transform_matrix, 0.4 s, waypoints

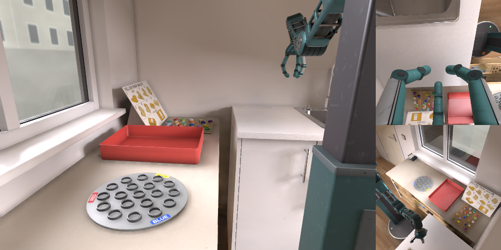R 666 -44 1155, 0 1 -100, -84 54 0, 37, tips 0 -27 152, 23 13 153, -23 13 153. Base. Camera -579 325 1239, 95 12 -27, 12 -99 -1
matrix: -0.545 -0.839 -0.002 0.666 -0.839 0.545 0.005 -0.044 -0.004 0.004 -1.000 1.155; gripper: 0.037; thumb: 0.000 -0.027 0.152; index: 0.023 0.013 0.153; middle: -0.023 0.013 0.153
base: 0.000 0.000 0.000

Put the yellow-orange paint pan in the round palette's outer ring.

matrix: -0.545 -0.839 -0.001 0.667 -0.839 0.545 0.004 -0.041 -0.002 0.003 -1.000 1.155; index: 0.023 0.014 0.152; middle: -0.023 0.014 0.152
base: 0.030 0.000 -0.003
